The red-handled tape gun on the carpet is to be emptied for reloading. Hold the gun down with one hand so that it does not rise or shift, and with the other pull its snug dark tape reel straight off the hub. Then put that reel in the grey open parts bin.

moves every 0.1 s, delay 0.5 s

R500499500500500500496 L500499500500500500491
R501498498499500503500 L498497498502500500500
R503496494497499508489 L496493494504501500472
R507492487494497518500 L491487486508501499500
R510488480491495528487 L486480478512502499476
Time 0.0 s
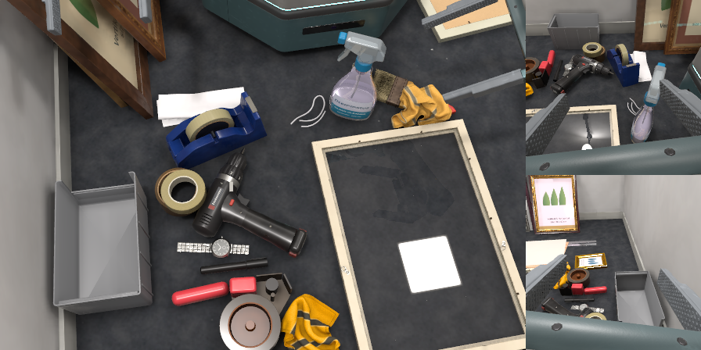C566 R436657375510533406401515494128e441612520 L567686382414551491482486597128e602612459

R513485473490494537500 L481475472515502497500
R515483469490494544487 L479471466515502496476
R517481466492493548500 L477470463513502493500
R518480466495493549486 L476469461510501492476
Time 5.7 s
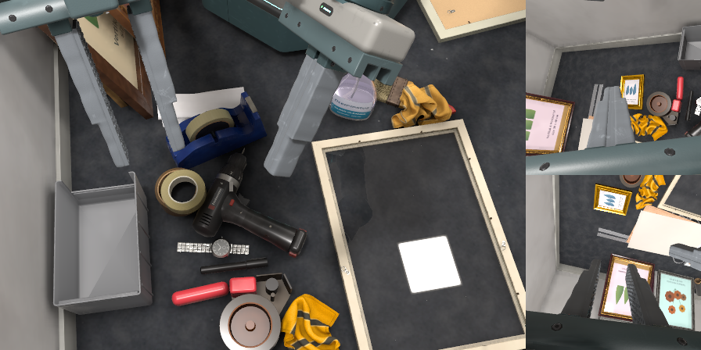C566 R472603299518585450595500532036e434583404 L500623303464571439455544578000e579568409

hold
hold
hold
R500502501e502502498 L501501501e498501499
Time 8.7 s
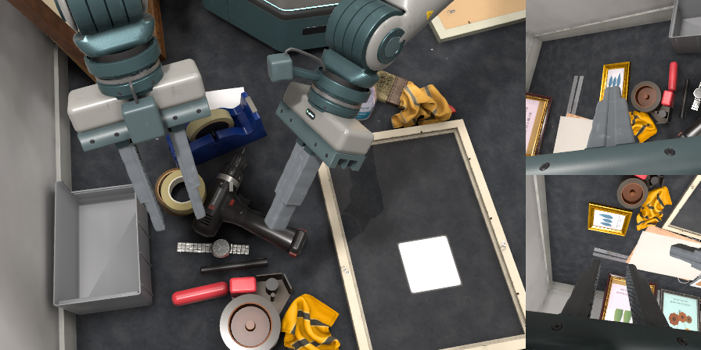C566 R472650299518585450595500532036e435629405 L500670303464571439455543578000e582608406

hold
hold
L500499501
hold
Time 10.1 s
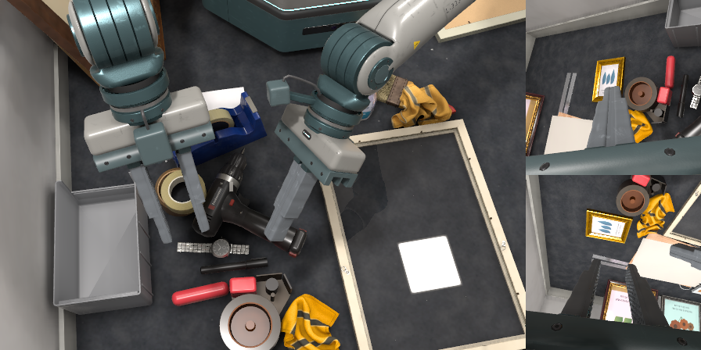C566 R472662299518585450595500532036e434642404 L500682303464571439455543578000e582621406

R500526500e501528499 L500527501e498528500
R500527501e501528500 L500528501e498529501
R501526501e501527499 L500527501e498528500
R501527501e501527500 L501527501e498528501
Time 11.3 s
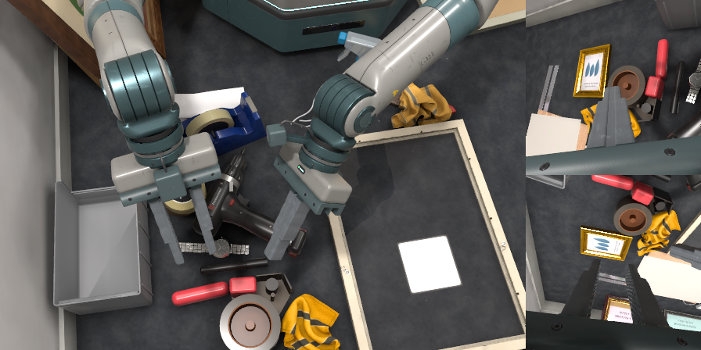C566 R472690299518585450595500532036e434669405 L500709303464571439455543578000e581648406

R500527500e501529499 L500528500e498529500
R500528500e501529500 L500528500e498530500
R500528500e501529500 L500528501e499530501
R500526501e501528499 L500526501e499529500
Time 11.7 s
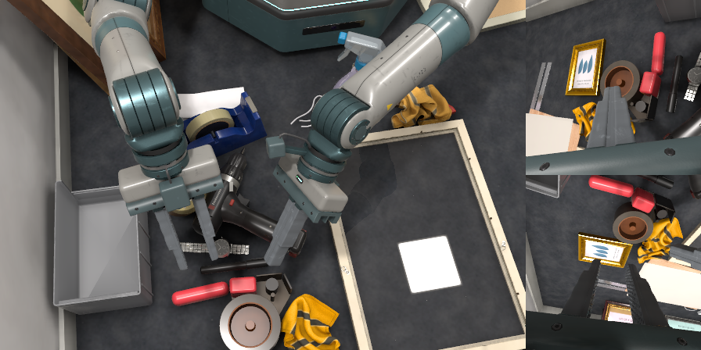C566 R472699299518585450595500532036e434678405 L500719303464571439455543578000e581657406

R500523501e501527498 L500523501e500527500
R501518501e501523497 L501518500e501523499
R500511500e501516498 L501511500e501516499
R500505500 L501505500
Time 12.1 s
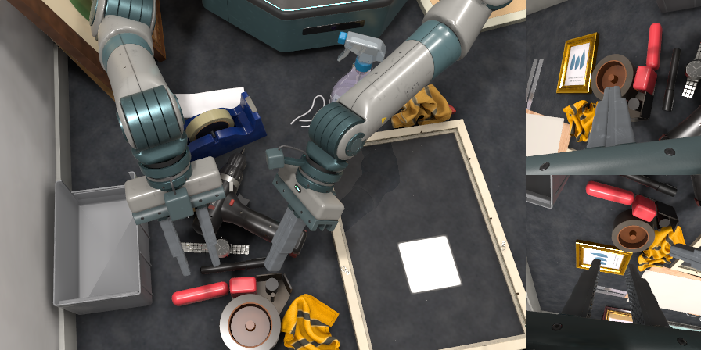C566 R472708299518585450595500532036e434688405 L500728303464571439455543578000e581667406

hold
hold
hold
L499508498
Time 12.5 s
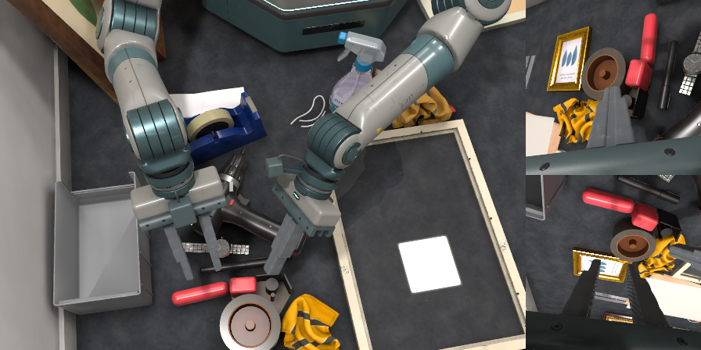C566 R472715299518585450595500532036e435696404 L500735303464571439455543578000e582675406

L499519494
L498527491
L498528489
L499523492
L500516495
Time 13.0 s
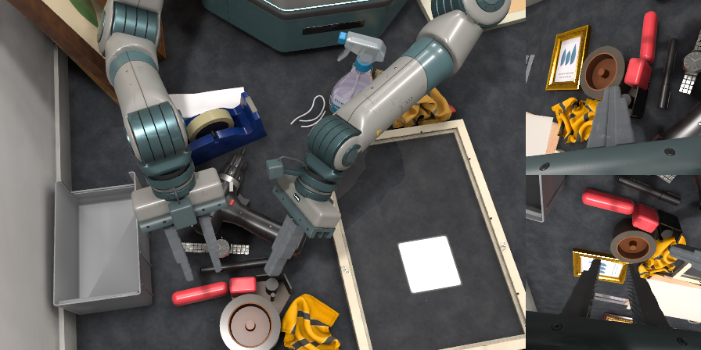C566 R472716299518585450595500532036e435696404 L500736303464571439455544578000e582675406

L501510498
L500507501
L501508502
L502511503500500500500
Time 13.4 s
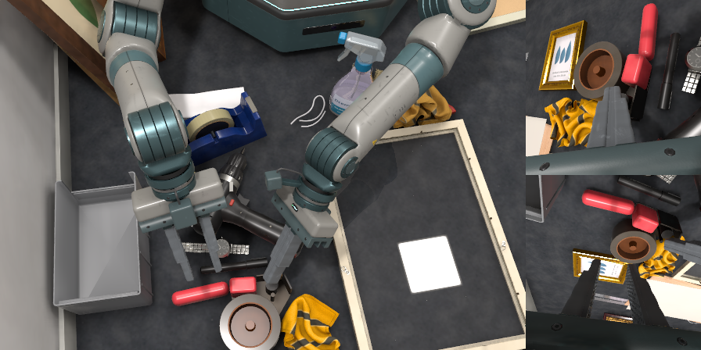C566 R472716299518585450595500532036e435696404 L499744300464571440455543578000e573677407

L502512504
L502514504
hold
R501500500
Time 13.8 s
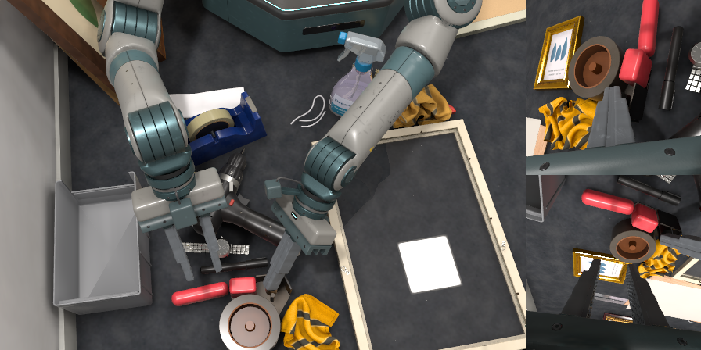C566 R472716299518585450595500532036e435696404 L500747299464570439455544578000e572678408

hold
hold
hold
R503509492 L502515505
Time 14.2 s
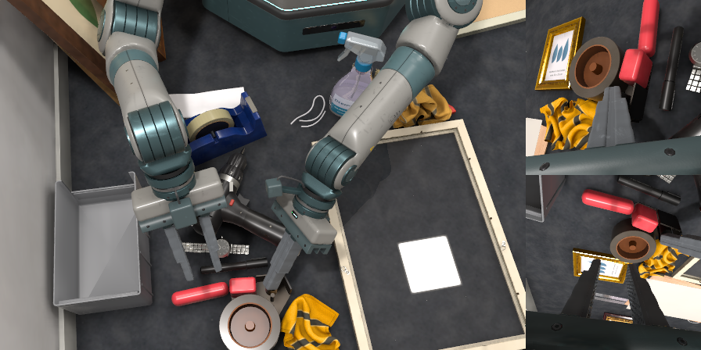C566 R472716299518585450595500532036e435696404 L500747299463569438454544577000e572678408

R506519484
R510533473 L502516505
R512541467
R514547462500500501500
R514548461
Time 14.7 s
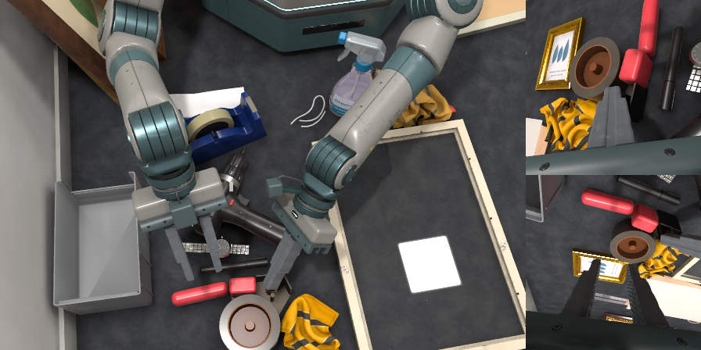C566 R472716299518585450595500532036e435696404 L500747299463569438454545577000e572679408

R513547466
R510544473
R507538482
R503532490
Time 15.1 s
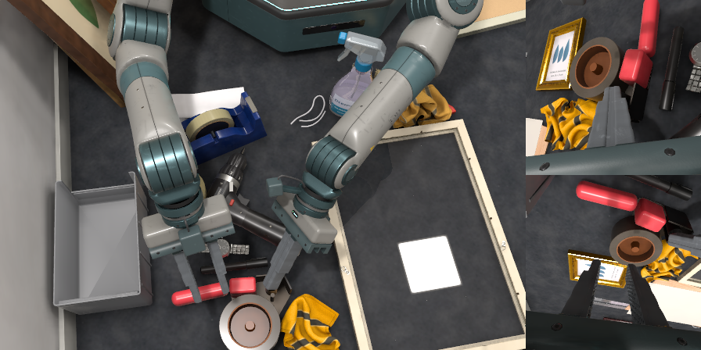C566 R476728289518585450595499533036e442695400 L500747299463569438454545577000e573679408

R502527495
R500523498
R500516499
hold
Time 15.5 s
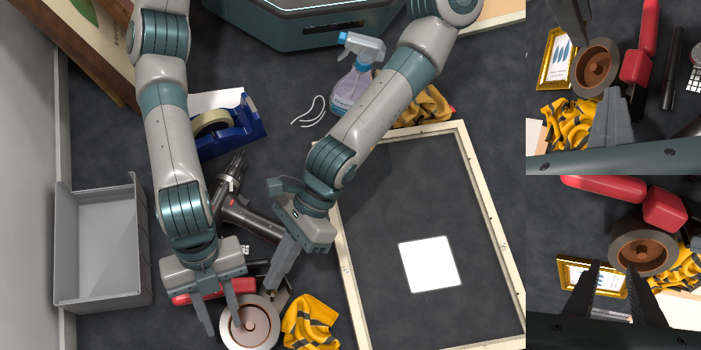C566 R480743279517585450594500533036e451691395 L500747299463569438454545577000e573679408

hold
R500500500500500500464
hold
hold
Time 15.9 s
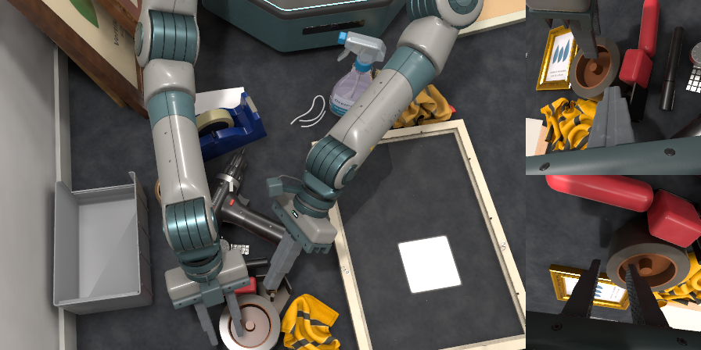C566 R480751278517585450595500533036e454691395 L500747299463569438454545577000e573679408

R500500500
hold
hold
hold
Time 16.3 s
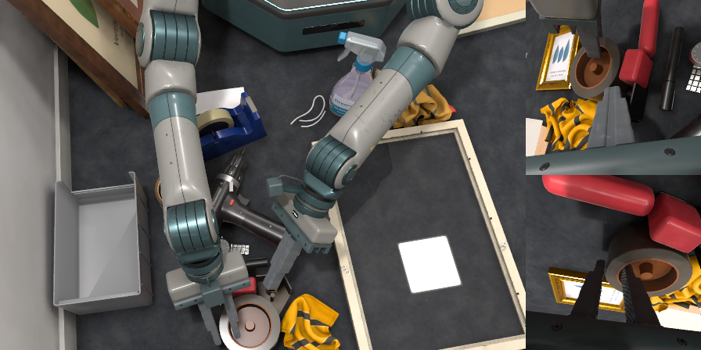C566 R481752277517585450594500533021e454691395 L500747299462569438454545577000e573679408

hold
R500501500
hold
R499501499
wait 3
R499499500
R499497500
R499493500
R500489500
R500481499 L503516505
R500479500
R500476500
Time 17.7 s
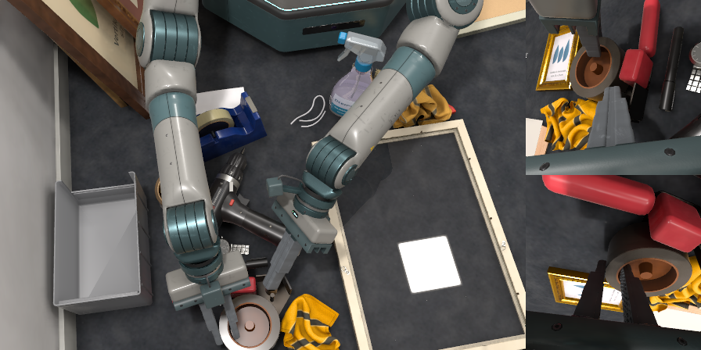C566 R481752277517585450594500533021e454691395 L500747299462569438454545577000e573679408

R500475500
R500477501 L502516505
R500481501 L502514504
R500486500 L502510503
